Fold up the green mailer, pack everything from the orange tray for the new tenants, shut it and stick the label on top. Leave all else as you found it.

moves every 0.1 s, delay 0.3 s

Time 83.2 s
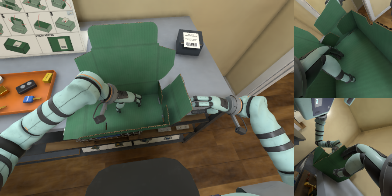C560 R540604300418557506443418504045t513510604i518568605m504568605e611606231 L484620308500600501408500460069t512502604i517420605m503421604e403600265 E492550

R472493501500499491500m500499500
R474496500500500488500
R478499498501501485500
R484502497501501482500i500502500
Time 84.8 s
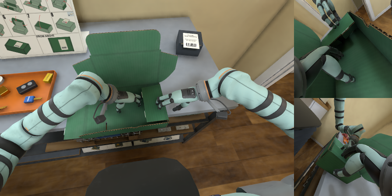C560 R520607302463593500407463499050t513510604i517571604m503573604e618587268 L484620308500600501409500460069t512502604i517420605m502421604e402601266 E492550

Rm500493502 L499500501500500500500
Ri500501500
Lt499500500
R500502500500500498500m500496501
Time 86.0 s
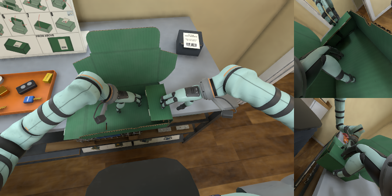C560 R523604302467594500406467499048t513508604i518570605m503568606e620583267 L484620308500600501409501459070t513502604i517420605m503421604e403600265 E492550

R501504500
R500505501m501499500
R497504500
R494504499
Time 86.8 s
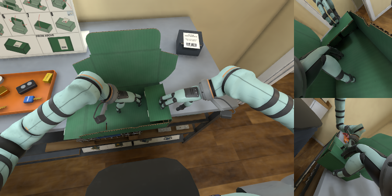C560 R522605301467594500406467499051t513508604i518571605m503572605e620584267 L484620308500600501409500459070t513502604i517420605m503421604e403600265 E492550

R492507499
R494510499
R496514499
R498518500m501499502
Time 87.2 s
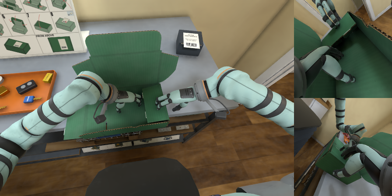C560 R519606301467594500406467499049t513508604i518570605m503569605e618586270 L484620308500600501409500459070t513502604i517420605m503421604e403600266 E492550

R501519501
R504513501
R504507500m500496500
hold
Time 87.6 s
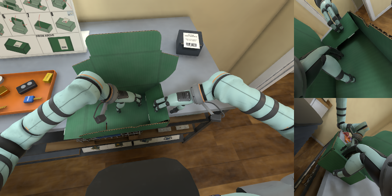C560 R518611301466594500406466499050t513508604i518571605m504571606e616589269 L484620308500600501409500459070t513502604i517420605m503421604e403600266 E492550

hold
Ri500499500
Rt500502500i500498500m500497500
R500501500500500498500t500505500i500495500m499499499
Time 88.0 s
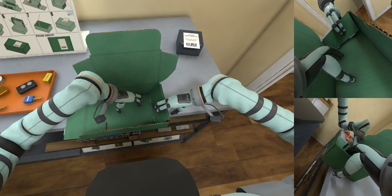C560 R519614301467594500406467499050t513508604i518571605m504571606e617590267 L484620308500600501409500459070t513502604i517420605m503421604e403600265 E492550

R499501501500500496500i500500499
R499501501500500494500t500505500i500501500
R499501501500500494500t500504500i500501500m500499500
R499502501500500495500t500504500m500499500
R500502501500500495500t500504500m500499500
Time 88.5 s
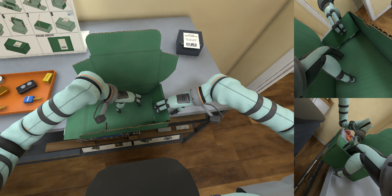C560 R519614301470595500405470499046t513512605i518569605m503571605e616589268 L484620308500600501409500459070t513502604i517420605m503421604e403600265 E492550

R500501501500500494500t500504500m500499500
R499501501500500494500m500499500
R499501501500500495500t500503500m500499500
R499502501500500495500t500503500m500499500
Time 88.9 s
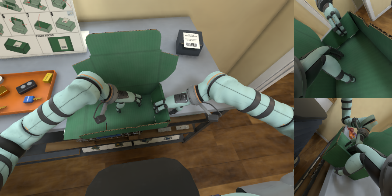C560 R519615301478597500403478499044t513516605i518571605m503573605e616587272 L484620308500600501409500459070t513502604i517420605m503421604e403600265 E492550

R499502501500500494500t500503500m500499500
R499501501500500494500t500503500m500499500
Rt500503500m500500501
Rt500503500m500500501
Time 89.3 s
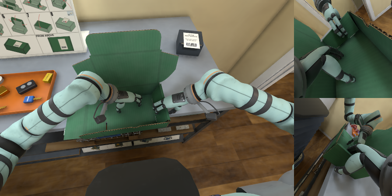C560 R519616302486599500401486499040t513519605i518571605m503573605e614586276 L484620308500600501409500459070t513502604i517420605m503421604e403600265 E492550

R500499500t500503500m500499500
R500497500t500503500m500500499
R499496500i500499500
R499495500t499502500i500499500
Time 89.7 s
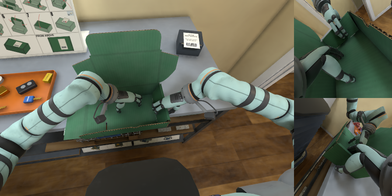C560 R519616302491600501400491499038t513523605i518571605m503574606e613585278 L484620308500600501409500459070t513502604i517420605m503421604e403600265 E492550

Rt499502500i500499500
Rt500503500i500499500
Rt500503500i500499500
Rt500503500i500499500
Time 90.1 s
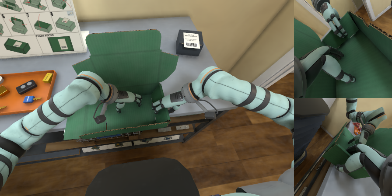C560 R519615302491600500400491499036t513526605i518572605m503575605e613584279 L484620308500600501409500459070t513502604i517420605m503421604e403600265 E492550

Rt500503500
Rt500503500i500499500m500500501
Rt500503500
Rt500503500
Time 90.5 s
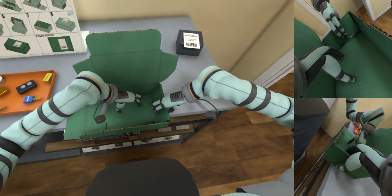C560 R519615302491600500400491499033t513529605i518573605m503575605e613584279 L484620308500600501409500459070t513502604i517420605m503421604e403600265 E492550

R500498500t500503500
R500497500t500503500
R500497500t500504500i500499500m500500499
R499497500t500506497i500495500m500498499
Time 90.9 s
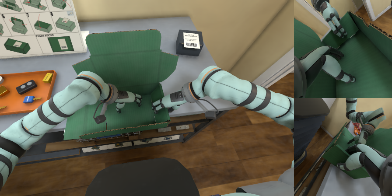C560 R519615302491600501400491499030t513532605i518573605m503576606e613584279 L484620308500600501409500459070t513502604i517420605m503421604e403600265 E492550

Rt502521490i499483499m500491499
Rt505534478i499472495m500485498
Rt506537474i499471494m500485498
Rt506535475i499475493m500488498
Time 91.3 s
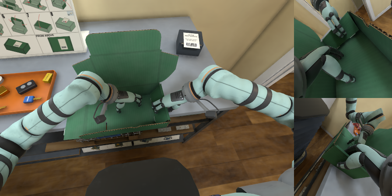C560 R519614302491600501400491499029t513533605i518574605m503576605e613583279 L484620308500600501409500459070t513502604i517420605m503421604e403600265 E492550

R498498499t507537475
Ri499476493
hold
Rt507536474
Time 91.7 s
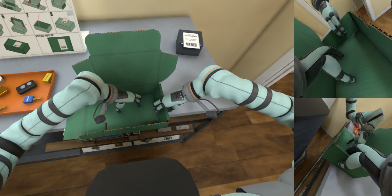C560 R519614302491600501400491499016t512538603i518565605m503568604e613583279 L484620308500600501409501459070t513503604i517420605m503422604e402600265 E492550

hold
hold
hold
Rt506535477i500481493m500493498
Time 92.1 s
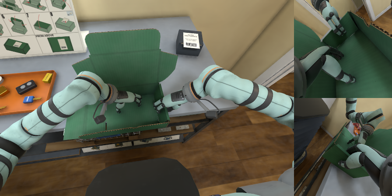C560 R519614302491600501400491499013t513539603i517562605m503565604e613583279 L484620308500600501409501459070t513503604i517420605m503422604e402600265 E492550

Rt504528485i500485496m500494499
Rt501510496i500495499m500498500
Rt500499499i500501500m500501500
Rt500499499m500502500
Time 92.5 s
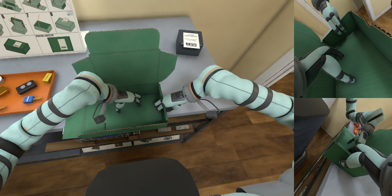C560 R520614302491600501400491499004t513543602i517558604m503561604e613583279 L484620308500600501409501459070t512503604i517421605m503422604e402600265 E492550

Rt500499499i500502500m500503500
Rt501500499i500503500m500503500
Rt501494499i500506500m500506500
Rt501482500i500507501m500506501
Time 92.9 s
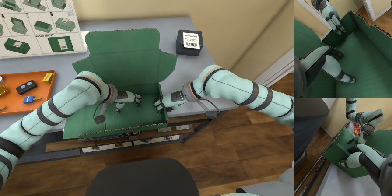C560 R519614302491600501400491499009t512539604i517559604m503562604e613583279 L484620308500600501409501459070t512503604i517420605m503422604e403600265 E492550

Rt501475500
Rt500482501i500502501m500501501
R499499500t499492501i501499500m500498500
R498501500i501497500m500496500
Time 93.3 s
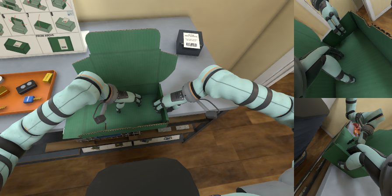C560 R519614302491600501400491499020t513533603i517564604m503567604e613583279 L484620308500600501409501459070t512503604i517420605m503422604e403600265 E492550

R497503500i500496500m500496500e496507499
R496504500m500496500
R496504500i500498500m500496500
R496504500
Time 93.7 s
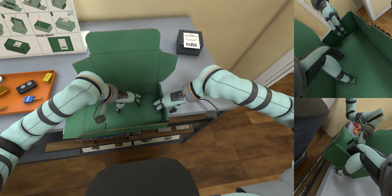C560 R519614302491600500400491499038t513516604i518566605m503567605e613583279 L484620308500600501409501459070t512503604i517420605m503422604e403600265 E492550

R497504500500501500500
hold
R499500499
hold
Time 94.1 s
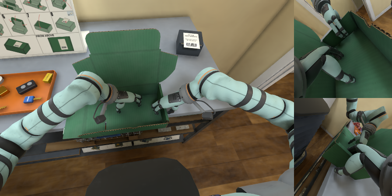C560 R517617302491600500400491499034t512517605i518563605m503563605e611586279 L484620308500600501409501459070t512503604i517420605m503422604e403600265 E492550

hold
R500499501t500502500i500497500m500498500
Rt500505500i500495500m500495500
R499499501499500501500
Rt500505500i500495500m500495500
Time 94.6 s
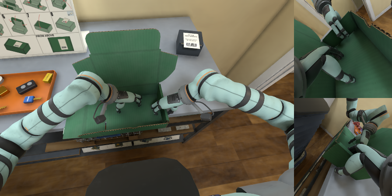C560 R517618302491600501400491499033t512517605i518563605m503562605e611587279 L484620308500600501409501459070t512503604i517420605m503422604e403600265 E492550

R500499500t500505500i500495500m500495500
Ri500495500m500495500
Rt500504500i500495500m500495500
Rt500505500i500495500m500495500
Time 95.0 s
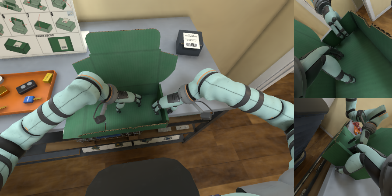C560 R517617302490600500400490500024t512521605i518558605m503557605e611587279 L484620308500600501409501459070t512503604i517420605m503422604e403600265 E492550

R500498500t500505500i500495500m500495500
R500496500t500505500i500495500m500495500
R501496500t500505500i500495500m500500499
R501496500t500500499i500494500m500500499
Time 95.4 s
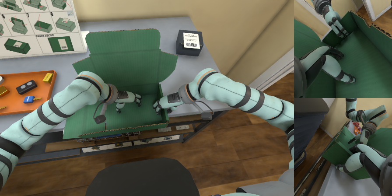C560 R517617302490600500401490500013t513526605i518552605m503551605e611587279 L484620308500600501409501459070t512503604i517420605m503422604e403600265 E492550

R501496500t501508498i499494498m501495498
R501496500t503523490i498484492m501488496
Rt505535480i498474485m501483493
Rt506537476i499471482m501482491
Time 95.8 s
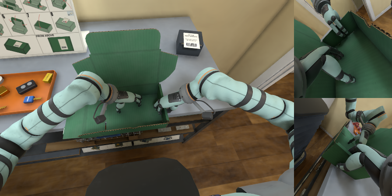C560 R518616302490600500400490500008t513529605i518548606m503551606e612586279 L484620308500600501409501459070t512503604i517420605m503422604e403600265 E492550

Rt507537476
Rm501482490
hold
hold
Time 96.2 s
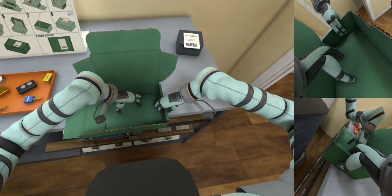C560 R518616302490600500400490499004t512533604i516547606m503550606e612586279 L484620308500600501409501459070t512503604i517420605m503421604e403600265 E492550

Rt503520491i499485493m501491496
Rt499500500i500499500m498499500
Rt499499500i500501500m498501500
Rt500498500i500501500m498501500
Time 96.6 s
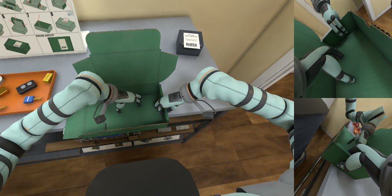C560 R518616302490600500400490499003t512533604i518547606m503549606e612586279 L484620308500600501409501460070t513503604i517420605m503421604e403600265 E492550

Rt500498499i500501499m499501499
Rt500498500i500502499m499502499
Rt500492500i500508499m500507498
Rt501489501i500513499m500511498
Ri500510500m502509499
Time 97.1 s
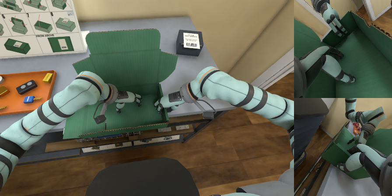C560 R518616302490600500400490499009t512530604i517550606m501552607e612586279 L484620308500600501409501459070t512503604i517420605m503421604e403600265 E492550

Ri500505500m503503500
Ri500500501
Ri500499500
Rt500499500
